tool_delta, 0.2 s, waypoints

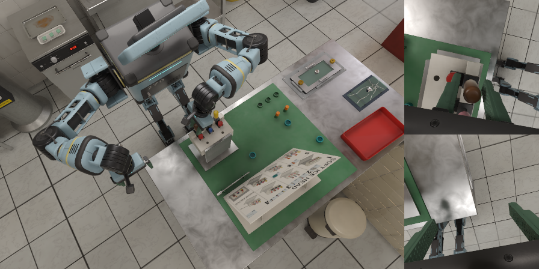R -303 902 209, 0 100 0, -83 0 -56, 110. L -82 926 404, -23 96 -16, -56 0 83, 34. Base. Camera 1180, -6 93 38, 100 6 0

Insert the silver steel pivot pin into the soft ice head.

R523473523502500515460 L501500472500500500500 B500500500
